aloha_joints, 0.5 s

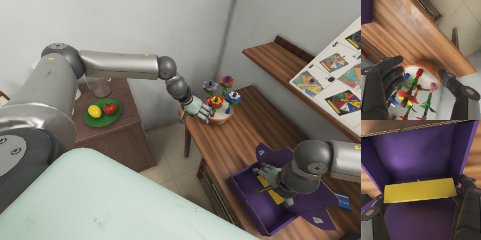R joints 96 38 -124 132 -74 -28 134, 391 -233 886, 20 -17 -97, 67 75 1, 104, tips 0 -63 145, 23 77 145, 0 59 147, -23 84 143. L joints 81 51 -95 111 -54 -12 51, 546 139 935, 28 -36 -89, 11 93 -34, 69, tips 0 44 145, 23 -42 146, 0 -42 147, -23 -42 147. Torso joints 788. Base. Camera 120 32 1504, 52 26 -81, 44 -90 0
[1.408, 0.892, -1.650, 1.939, -0.934, -0.209, 0.886, 0.55, 0.000, 0.044, 0.145, 0.023, -0.042, 0.146, 0.000, -0.042, 0.147, -0.023, -0.042, 0.147, 1.680, 0.672, -2.172, 2.301, -1.283, -0.484, 2.335, 0.82, 0.000, -0.063, 0.145, 0.023, 0.077, 0.145, 0.000, 0.059, 0.147, -0.023, 0.084, 0.143, 0.788, 0.000, 0.000, 0.000]

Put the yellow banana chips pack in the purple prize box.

[1.409, 0.892, -1.650, 1.940, -0.935, -0.209, 0.887, 0.55, 0.000, 0.045, 0.145, 0.023, -0.043, 0.147, 0.000, -0.043, 0.147, -0.023, -0.043, 0.147, 1.641, 0.690, -2.222, 2.324, -1.290, -0.601, 2.353, 0.70, 0.000, -0.051, 0.147, 0.023, 0.077, 0.145, 0.000, 0.039, 0.148, -0.023, 0.088, 0.140, 0.788, 0.000, 0.000, 0.000]
